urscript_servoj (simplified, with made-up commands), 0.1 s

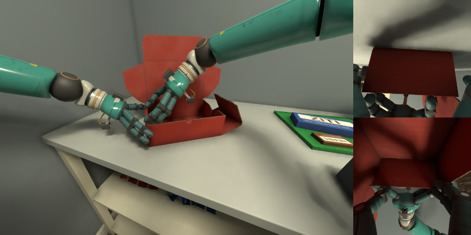R joints 88 27 -85 54 -39 56 4, 535 85 912, -16 72 -68, -95 -29 -8, 85, tips 0 -52 146, 12 51 147, -12 50 147. L joints 72 55 -85 79 -24 32 2, 550 92 867, 20 -82 -54, 97 24 -1, 126, tips 0 102 126, 12 -102 129, -12 -102 129. Torso joints 483. Base. Head 0 28. Camera 199 0 1066, 88 0 -47, 0 -100 0
right: servoj([1.5336, 0.4716, -1.4834, 0.9464, -0.6825, 0.9836, 0.0741])
right: rq_move(83)
right: set_thumb([0.000, -0.052, 0.146])
right: set_index([0.012, 0.051, 0.147])
right: set_middle([-0.012, 0.050, 0.147])
left: servoj([1.2561, 0.9651, -1.4858, 1.3730, -0.4238, 0.5670, 0.0325])
left: rq_move(0)
left: set_thumb([0.000, 0.102, 0.126])
left: set_index([0.012, -0.102, 0.129])
left: set_middle([-0.012, -0.102, 0.129])
set_torso([0.483])
set_base([0.000, 0.000, 0.0000])
set_head([0.0017, 0.4876])

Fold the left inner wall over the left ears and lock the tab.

right: servoj([1.5366, 0.4841, -1.4932, 0.9629, -0.6729, 0.9691, 0.0643])
right: rq_move(88)
right: set_thumb([0.000, -0.047, 0.146])
right: set_index([0.012, 0.047, 0.147])
right: set_middle([-0.012, 0.046, 0.147])
left: servoj([1.2579, 0.9663, -1.4861, 1.3745, -0.4239, 0.5667, 0.0337])
left: set_thumb([0.000, 0.098, 0.130])
left: set_index([0.012, -0.097, 0.132])
left: set_middle([-0.012, -0.097, 0.132])
set_base([0.000, 0.000, 0.0001])
